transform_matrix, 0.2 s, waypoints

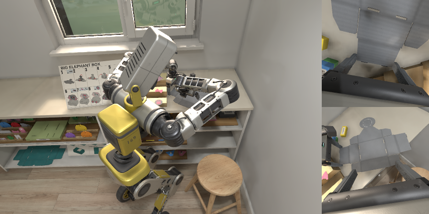R 451 23 128, 56 13 -82, 23 -97 0, 110. L 530 244 12, 0 0 -100, -97 -22 0, 102. Base. Camera -327 -595 923, 49 56 -67, 72 -69 -5
right matrix: 0.794 0.233 0.561 0.451 0.190 -0.973 0.135 0.023 0.577 0.000 -0.817 0.128; gripper: 0.110
left matrix: 0.222 -0.975 -0.002 0.530 -0.975 -0.222 0.001 0.244 -0.002 0.002 -1.000 0.012; gripper: 0.102
base: 0.000 0.000 0.000

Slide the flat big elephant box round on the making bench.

right matrix: 0.802 0.190 0.567 0.452 0.155 -0.982 0.110 0.004 0.577 0.000 -0.817 0.127
left matrix: 0.180 -0.984 -0.002 0.540 -0.984 -0.180 0.001 0.220 -0.002 0.002 -1.000 0.012; gripper: 0.098
base: 0.000 0.000 0.034
